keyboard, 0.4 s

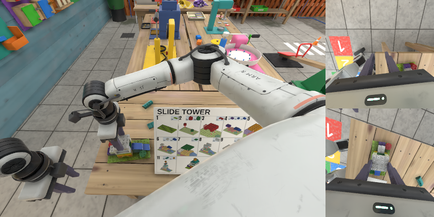R -173 499 246, 0 100 0, -13 0 99, 57. L -325 534 99, 0 100 0, -13 0 99, 40. Base. Head -29 50. Camera 611, 0 77 64, 100 0 0

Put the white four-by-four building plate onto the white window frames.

R> d4 f16 x10
